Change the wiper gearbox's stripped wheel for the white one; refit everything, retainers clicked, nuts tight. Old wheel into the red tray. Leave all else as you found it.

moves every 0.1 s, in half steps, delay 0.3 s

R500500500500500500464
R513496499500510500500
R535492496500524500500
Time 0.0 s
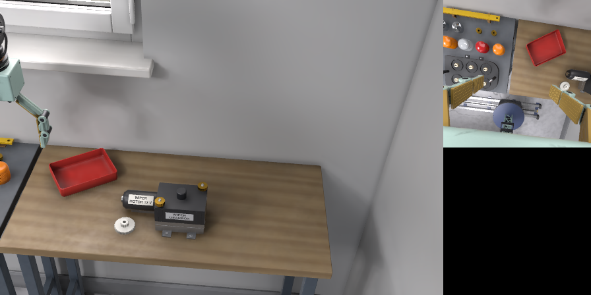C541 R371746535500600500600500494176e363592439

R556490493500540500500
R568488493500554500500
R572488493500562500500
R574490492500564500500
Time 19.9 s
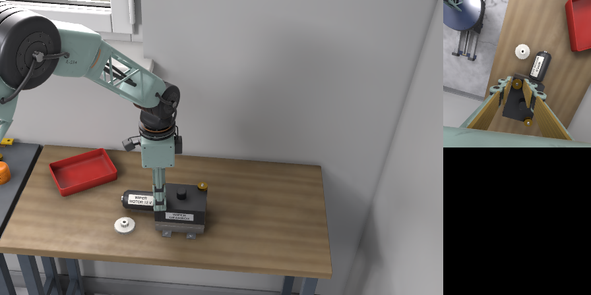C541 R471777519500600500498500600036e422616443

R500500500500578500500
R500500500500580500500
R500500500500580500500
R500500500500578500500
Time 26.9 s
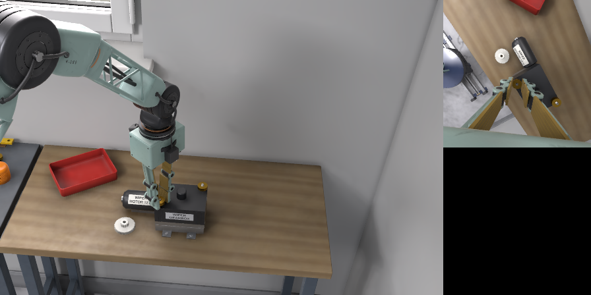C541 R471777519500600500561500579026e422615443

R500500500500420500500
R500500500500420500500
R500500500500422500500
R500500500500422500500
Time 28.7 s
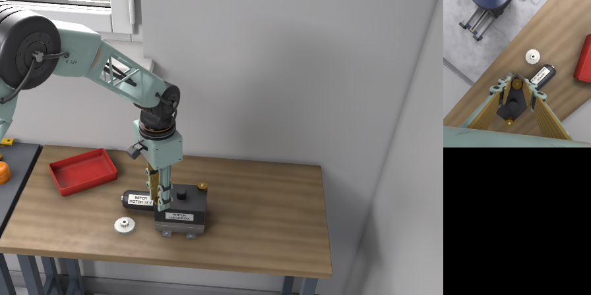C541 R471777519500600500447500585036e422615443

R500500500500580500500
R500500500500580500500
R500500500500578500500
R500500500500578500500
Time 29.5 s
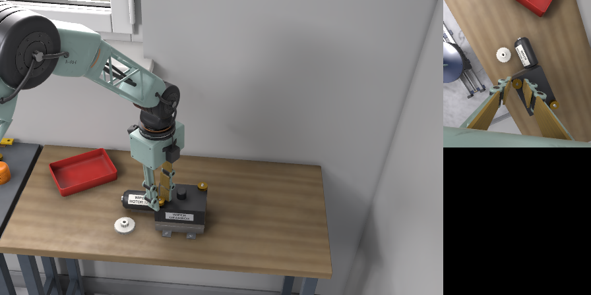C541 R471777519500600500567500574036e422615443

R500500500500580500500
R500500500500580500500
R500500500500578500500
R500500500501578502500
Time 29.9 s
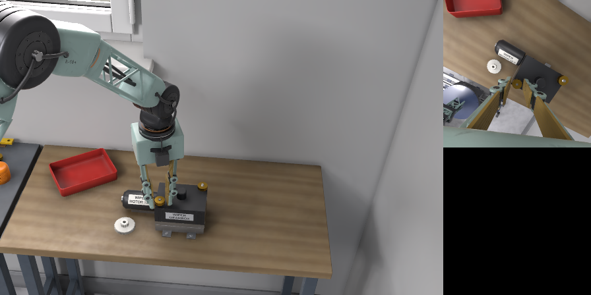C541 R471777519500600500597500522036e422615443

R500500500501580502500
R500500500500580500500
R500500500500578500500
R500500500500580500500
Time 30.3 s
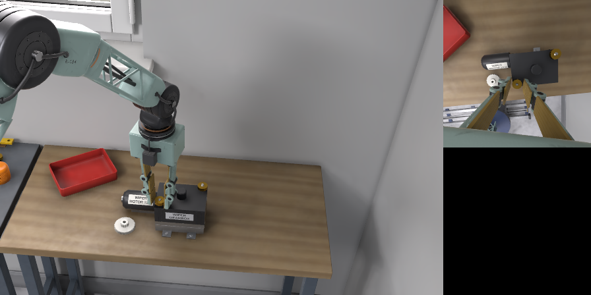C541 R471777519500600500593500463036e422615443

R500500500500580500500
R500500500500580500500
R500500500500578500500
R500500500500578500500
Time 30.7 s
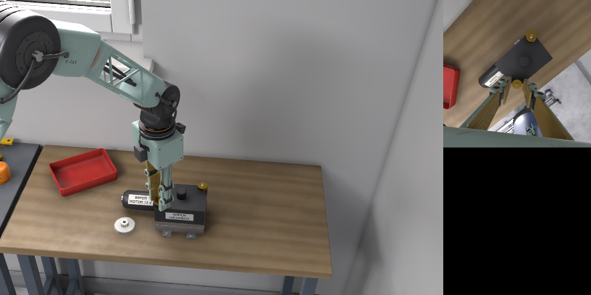C541 R471777519500600500561500420036e422615443

R500500500500578500500
R500500500500578500500
R500500500500580500500
R500500500500580500500
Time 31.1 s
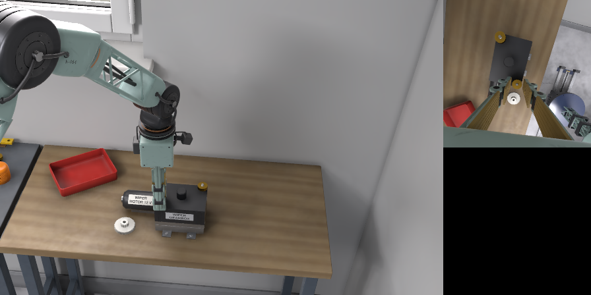C541 R471777519500600500496500400036e422615443

R500500500500578500500
R500500500500578500500
R500500500500580500500
R500500500500580500500
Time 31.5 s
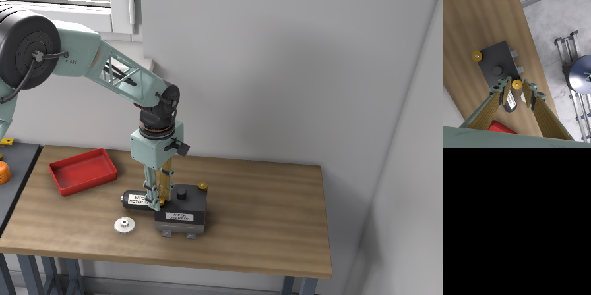C541 R471777519500600500439500420036e422615443

R500500500500580500500
R500500500500578500500
R500500500500578500500
R500500500500570500464
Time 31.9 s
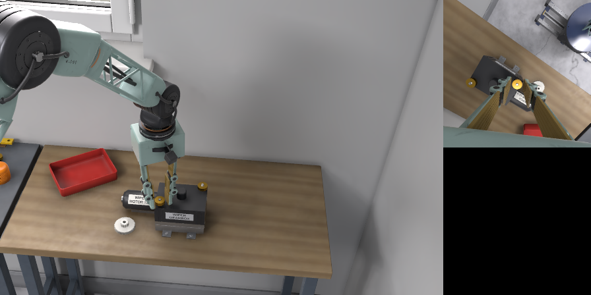C541 R471777519500600500405500469036e422615443

R500500500500540500500
R500500500500512500500
hold
R500500500500500500500
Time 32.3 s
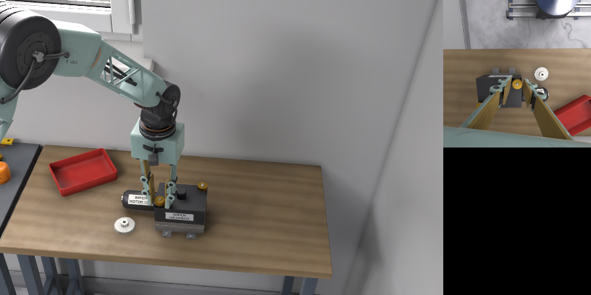C541 R471777519500600500404500526036e423616443

hold
hold
hold
hold
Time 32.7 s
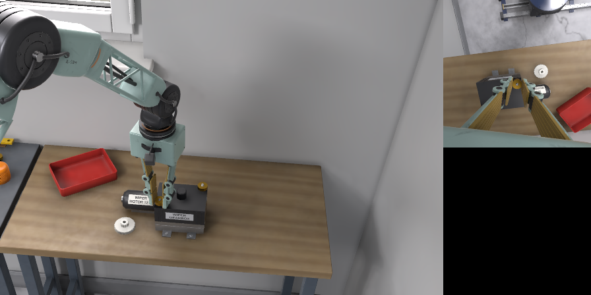C541 R471777519500600500405500532026e422616443

R500500500500466500500
R500500500500432500500
R500500500500422500500
R500500500500420500500
R500500500500420500500
R500500500500420500500
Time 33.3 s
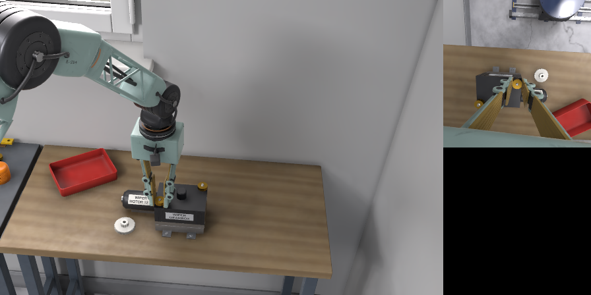C541 R471777519500600500400500507026e422616443

R500500500500420500500
R500500500500420500500
R500500500500422500500
R500500500500422500500
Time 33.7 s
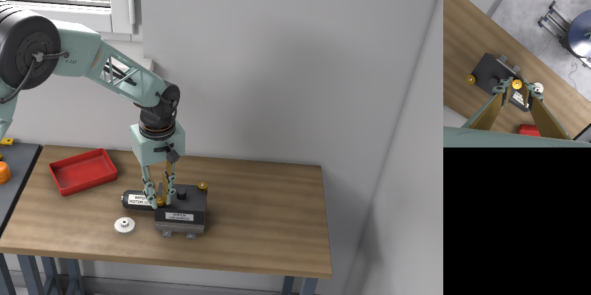C541 R471777519500600500414500448026e422615443

R500500500500420500500
R500500500500420500500
R500500500500420500500
R500500500500422500500
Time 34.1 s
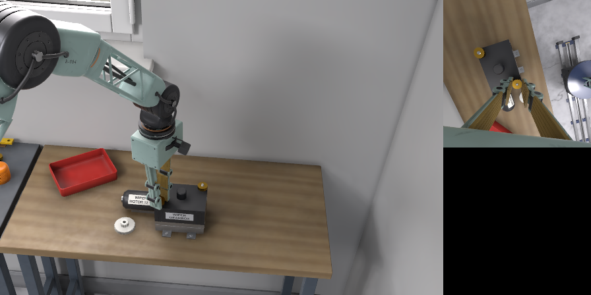C541 R471777519500600500459500409026e422615443

R500500500500420500500
R500500500500420500500
R500500500500420500500
R500500500500422500500
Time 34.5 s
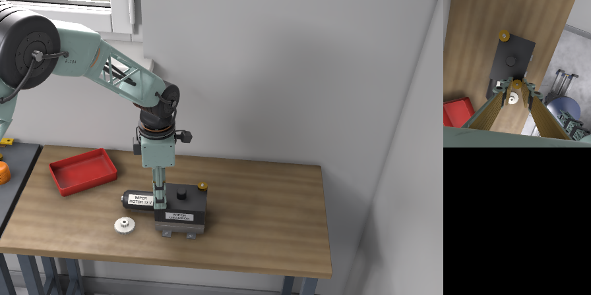C541 R471777519500600500519500402026e422615443

R500500500500422500500
R500500500500420500500
R500500500500420500500
R500500500500420500500
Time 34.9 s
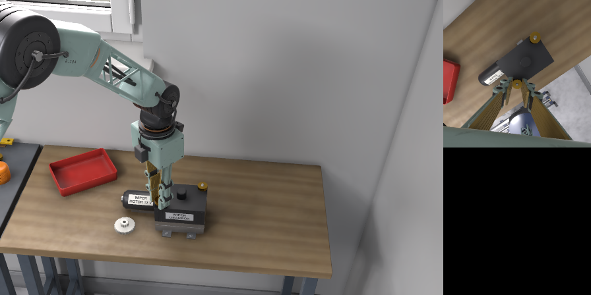C541 R471777519500600500572500430026e422615443

R500500500500420500500
R500500500500422500500
R500500500500422500500
R500500500500420500500
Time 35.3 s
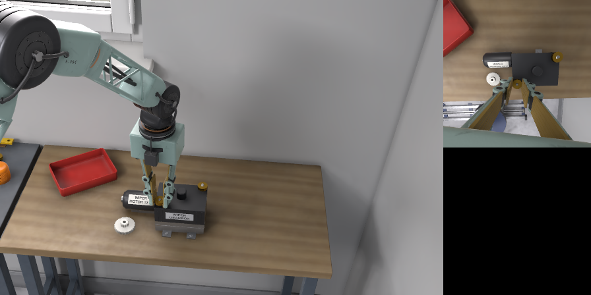C541 R471777519500600500599500484026e422615443

R500500500500420500500
R500500500500420500500
R500500500500422500500
R500500500500422500500
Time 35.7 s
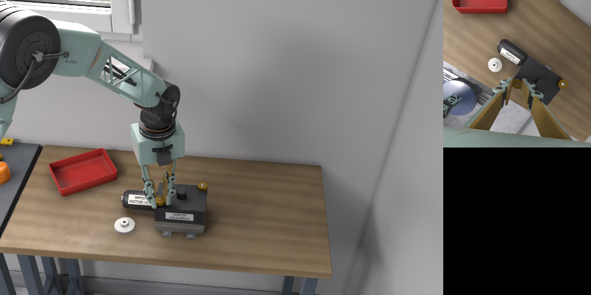C541 R471777519500600500590500544026e422615443

R500500500500420500500
R500500500500420500500
R500500500500422500500
R500500500500420500500
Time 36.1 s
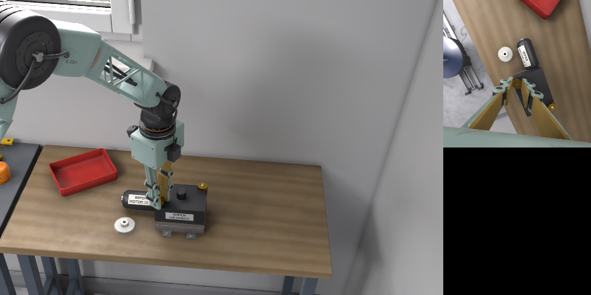C541 R471777519500600500549500587026e422615443

R500500500500420500500
R500500500500420500500
R500500500500420500500
R500500500500432500510
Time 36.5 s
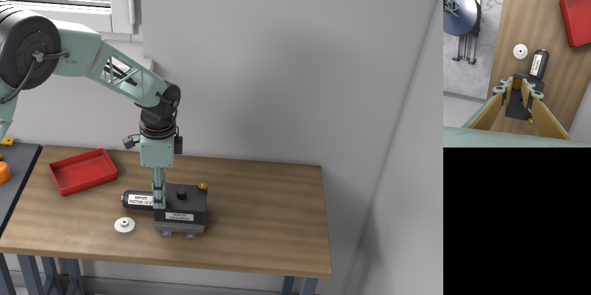C541 R471776519500600500490500599026e423615443

R500500500500462500500
hold
hold
R500500500500500500500
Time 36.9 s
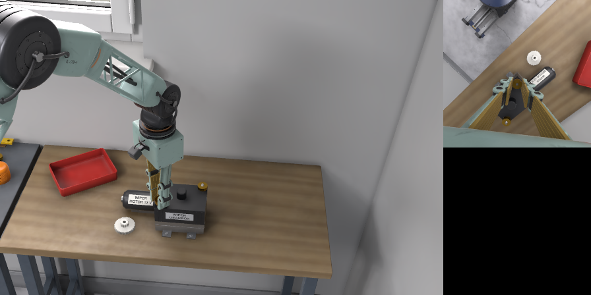C541 R471776519500600500437500578026e422615443

hold
hold
R500500500500536500500
R500500500500570500500
R500500500500580500500
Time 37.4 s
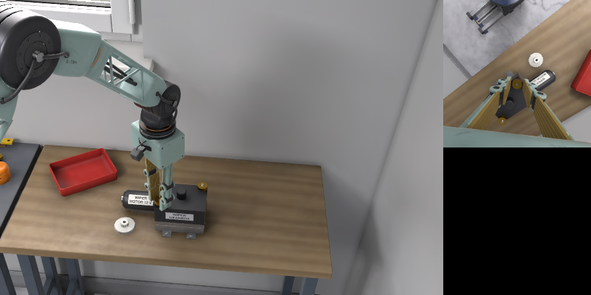C541 R471777519500600500433500574036e422615443

R500500500500580500500
R500500500500582500500
R500500500500582500500
R500500500500582500500
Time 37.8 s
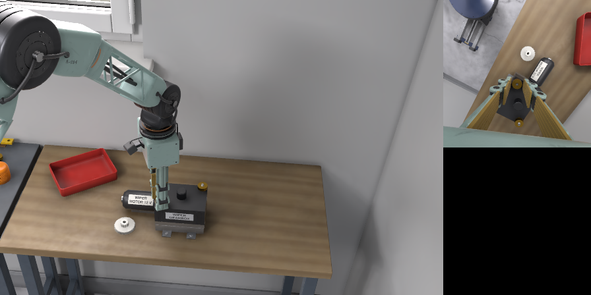C541 R471777519500600500476500597036e423615443

R500500500500580500500
R500500500500580500500
R500500500500582500500
R500500500500580500500
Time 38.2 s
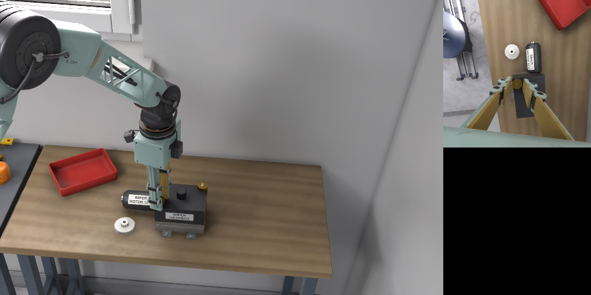C541 R471777519500600500537500593036e423615443

R500500500500580500500
R500500500500582500500
R500500500498582501500
R500500500498580501500
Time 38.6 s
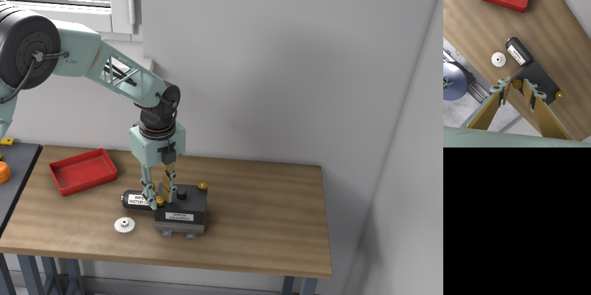C541 R471777519500600501584500554036e422615443

R500500500500580500500
R500500500500572500464
R500500500500542500500
hold
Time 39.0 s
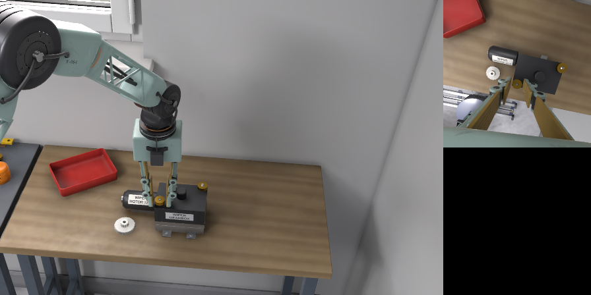C541 R471777519500600500600500494036e423615443

hold
hold
hold
R500498500500466500500
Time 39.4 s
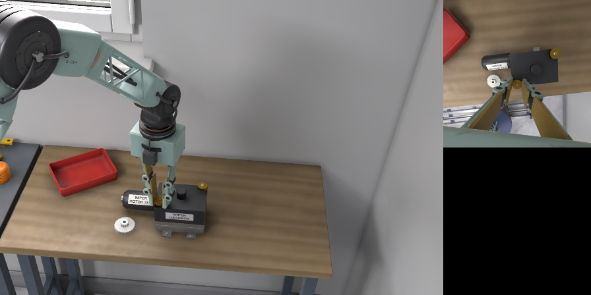C541 R471777519500600500595500468026e422615443

R500498500500432500500
R500498500500418500500
R500498500500418500500
R500496500500418500500
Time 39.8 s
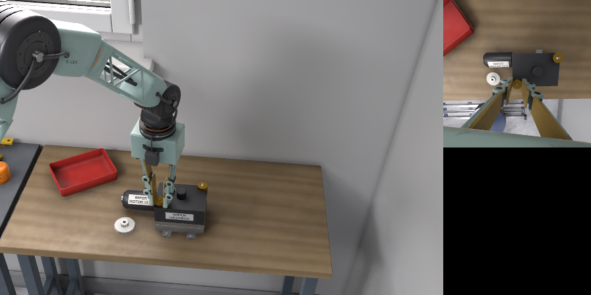C541 R471777519500600500599500486026e422615443

R500496500500418500500
R500496500500418500500
R500496500500420500500
R500496500500420500500
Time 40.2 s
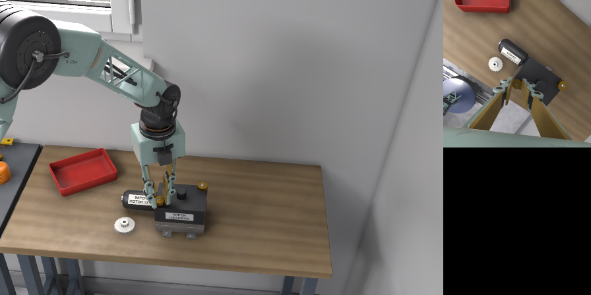C541 R471777519500600500588500547026e422615443

R500494500500418500500
R500494500500418500500
R500494500500420500500
R502494499500420500500
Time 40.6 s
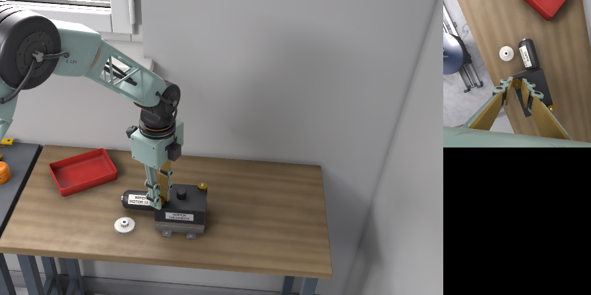C541 R471776519500600500545500590026e422615443

R502492499500418500500
R500492500500418500500
R500492500500418500500
R500498500500428500500
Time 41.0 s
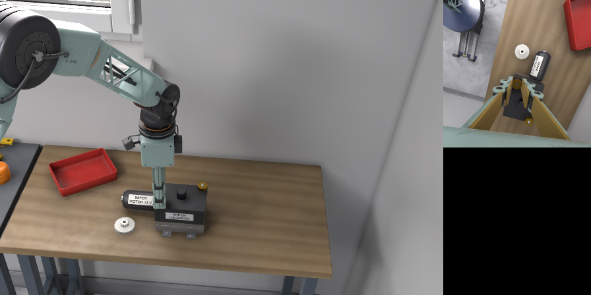C541 R471776519500600500492500600026e422615443

R500502500500460500500
hold
hold
R500482500500504500500
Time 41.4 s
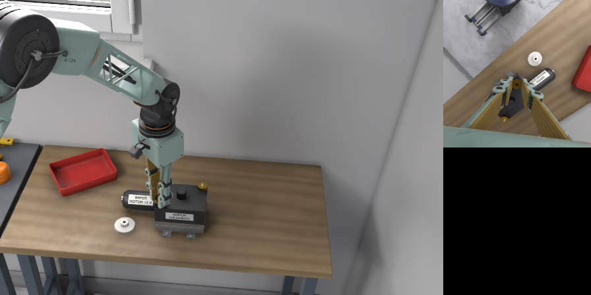C541 R471775519500600500434500575026e422615443

R499464498500512500500
R494452501500532500500
R484456505499550503500
R468476509498562501500
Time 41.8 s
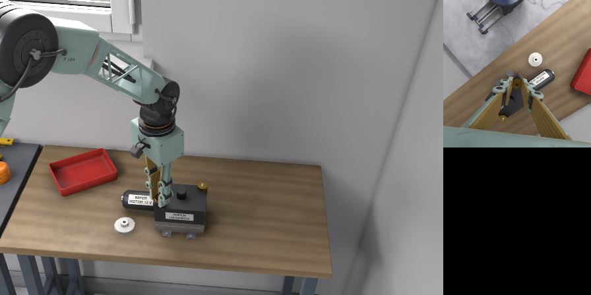C541 R471773519500600500435500576026e422614442

R454494513500568500500
R447510517500570500500
R448516514498570501500
R449522515501570502500
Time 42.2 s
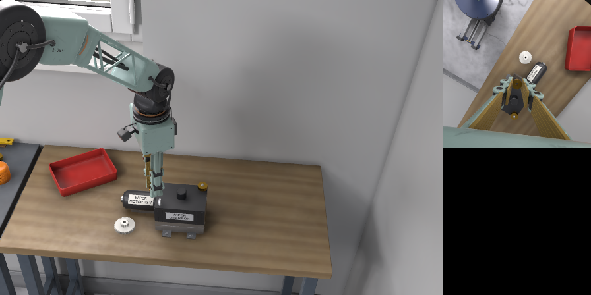C541 R466766520500600500469500595026e418609440

R451522515501572502500
R451524512501572502500
R452526514500572500500
R452526514500572500500
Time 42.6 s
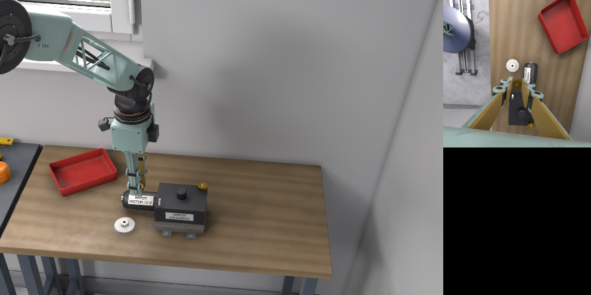C541 R455770523500600500523500597026e412609443

R452528514501572502500
R456530512501570502500
R456532512501570502500
R454532513501572502500
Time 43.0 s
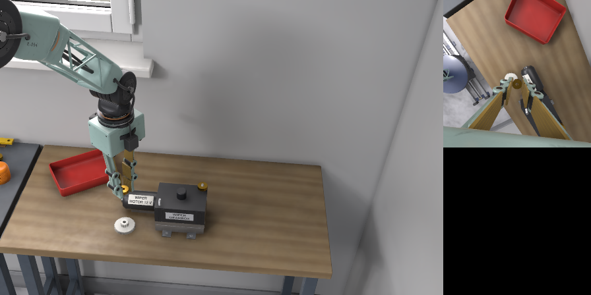C541 R444775526501600500571500571026e407611447

R456532512500572500500
R458534511500570500500
R460536511501570502500
R460540511501572502500
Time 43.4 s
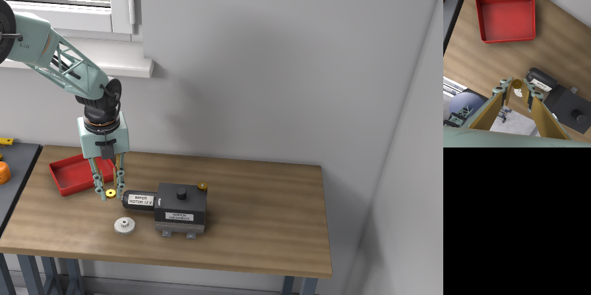C541 R436782528500600500595500530026e403613452

R464542509501570502500
R468544509502560499500
R476544507500546500500
R486540504501526502500
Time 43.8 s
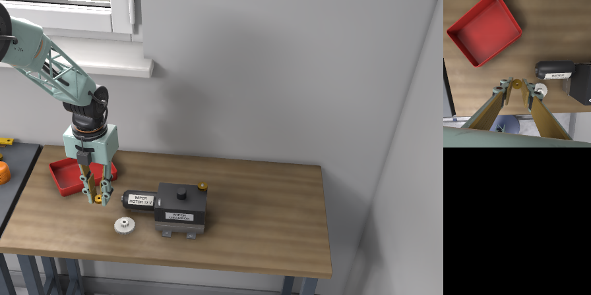C541 R426791531500600499595500470026e399617457

R497530502501510502500
R502516499
R502508499502502499518
hold
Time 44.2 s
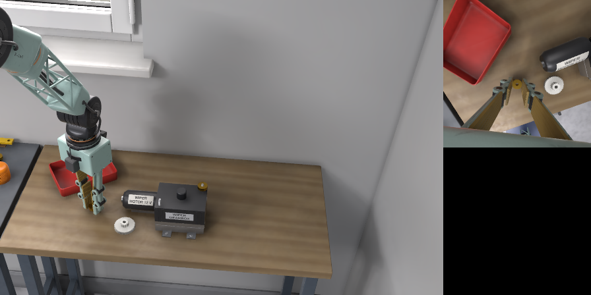C541 R421799532500600499583499444026e397623462

hold
hold
hold
hold
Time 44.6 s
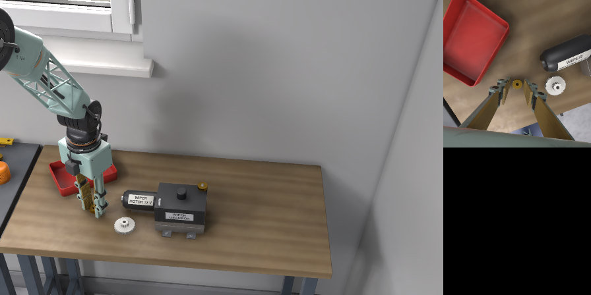C541 R422802532500600500582500443044e398624463

R500480500500504500500
R500458500500514500500
R504442500500532500500
R516444500498550501500
R539452500498564501500
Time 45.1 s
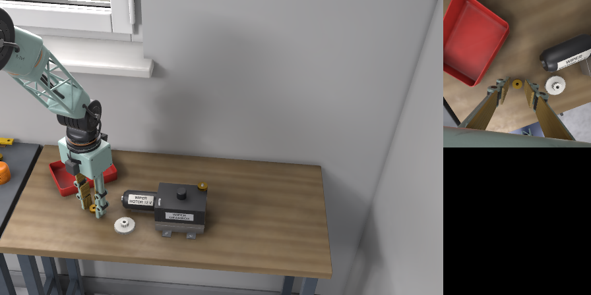C541 R422800532500600500581500442044e397623462

R562462504500568500500
R574468504501570502500
R577470502500570500500
R578472504500568500500
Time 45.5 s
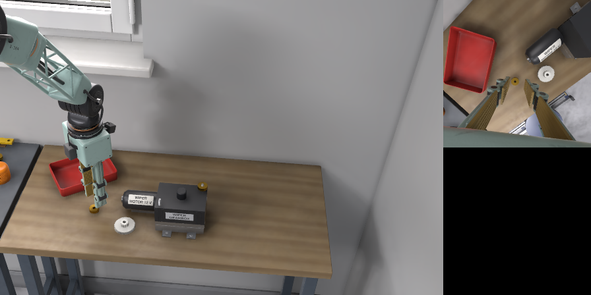C541 R426788532501600500556500417044e398617457

R578476504500568500500
R580476503499570498500
R577478502499570498500
R579478501499570498500
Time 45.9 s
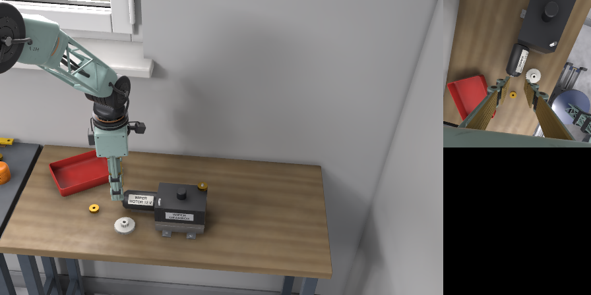C541 R442781533499600500506500400044e407617453

R580478503501570497500
R581480504501568497500
R580482503501568497500
R580482503501570497500
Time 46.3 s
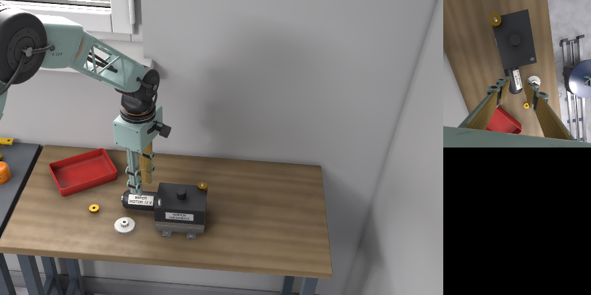C541 R460776533499600499454499411044e416620451

R578482504501570497500
R580486503501570497500
R580488503501570497500
R577492502501570497500
